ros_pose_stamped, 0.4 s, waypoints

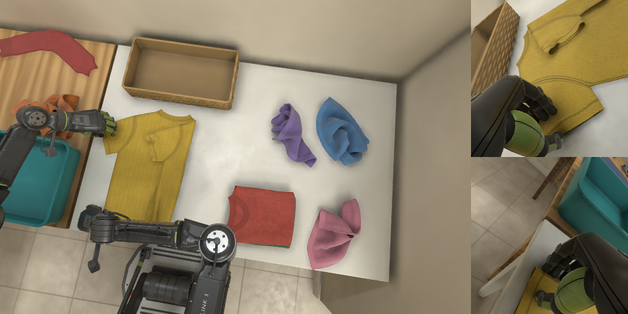R 319 158 16, 0 -2 -100, 0 100 -2, 25, tips 15 26 125, 21 66 125, 4 66 125, -12 66 122, -28 68 109. L 618 230 16, 0 -1 -100, -38 92 -1, 24, tips 15 -28 124, 21 -67 125, 4 -66 125, -13 -67 122, -27 -68 109. Base. Camera 443 -264 897, 19 3 -98, 16 -99 0
right_pose: {position: {x: 0.3191, y: 0.1583, z: 0.0159}, orientation: {x: 0.000, y: 1.000, z: -0.008, w: 0.002}}
right_gripper: {position: 0.0253}
right_thumb: {thumb_x: 0.0147, thumb_y: 0.0257, thumb_z: 0.1251}
right_index: {index_x: 0.0211, index_y: 0.0658, index_z: 0.1254}
right_middle: {middle_x: 0.0041, middle_y: 0.0661, middle_z: 0.1252}
right_ring: {ring_x: -0.0124, ring_y: 0.0661, ring_z: 0.1218}
right_little: {little_x: -0.0280, little_y: 0.0682, little_z: 0.1095}
left_pose: {position: {x: 0.6179, y: 0.2303, z: 0.0157}, orientation: {x: 0.196, y: -0.981, z: 0.003, w: 0.002}}
left_gripper: {position: 0.0236}
left_thumb: {thumb_x: 0.0153, thumb_y: -0.0278, thumb_z: 0.1243}
left_index: {index_x: 0.0211, index_y: -0.0666, index_z: 0.1254}
left_middle: {middle_x: 0.0039, middle_y: -0.0663, middle_z: 0.1251}
left_ring: {ring_x: -0.0128, ring_y: -0.0666, ring_z: 0.1218}
left_little: {little_x: -0.0274, little_y: -0.0684, little_z: 0.1092}
base: {forward: 0.0000, left: 0.0000, turn_left: 0.000}

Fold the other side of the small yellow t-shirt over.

right_pose: {position: {x: 0.3192, y: 0.1533, z: 0.0128}, orientation: {x: 0.000, y: 1.000, z: -0.006, w: 0.001}}
right_gripper: {position: 0.0087}
right_thumb: {thumb_x: 0.0148, thumb_y: 0.0341, thumb_z: 0.1241}
right_index: {index_x: 0.0211, index_y: 0.0571, index_z: 0.1255}
right_middle: {middle_x: 0.0041, middle_y: 0.0583, middle_z: 0.1253}
right_ring: {ring_x: -0.0124, ring_y: 0.0564, ring_z: 0.1219}
right_little: {little_x: -0.0271, little_y: 0.0588, little_z: 0.1095}
left_pose: {position: {x: 0.6193, y: 0.2266, z: 0.0112}, orientation: {x: 0.196, y: -0.981, z: -0.001, w: 0.004}}
left_gripper: {position: 0.0111}
left_thumb: {thumb_x: 0.0153, thumb_y: -0.0335, thumb_z: 0.1244}
left_index: {index_x: 0.0211, index_y: -0.0588, index_z: 0.1253}
left_middle: {middle_x: 0.0039, middle_y: -0.0585, middle_z: 0.1251}
left_ring: {ring_x: -0.0128, ring_y: -0.0572, ring_z: 0.1218}
left_little: {little_x: -0.0274, little_y: -0.0604, little_z: 0.1093}
